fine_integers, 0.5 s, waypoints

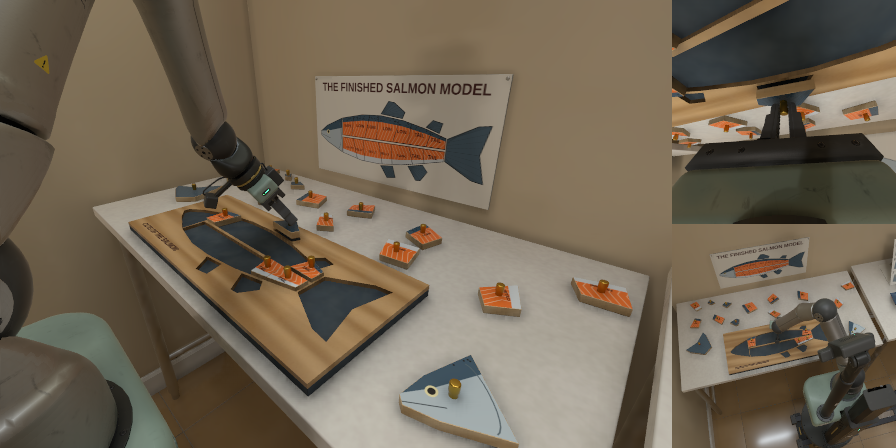R 510 245 885, 56 -16 -82, 27 96 0, 12. Base. Camera 108 -300 1172, 64 64 -42, 70 -71 -2
50999,24546,88455,3484,25044,-1069,1151,0,0,0

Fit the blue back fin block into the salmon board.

50996,24544,87389,3481,25037,-1061,0,1,-1,0
